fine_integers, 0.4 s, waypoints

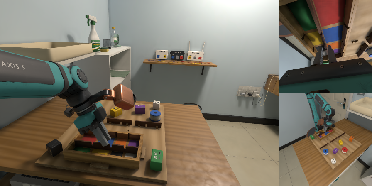R 446 -118 64, -1 -44 -90, 100 -2 0, 16. Camera 58 -268 402, 92 9 -37, 11 -99 3
44614,-11831,6415,19901,19493,-4634,1599

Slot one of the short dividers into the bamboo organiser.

55900,-20207,8980,19862,19443,-4718,1599
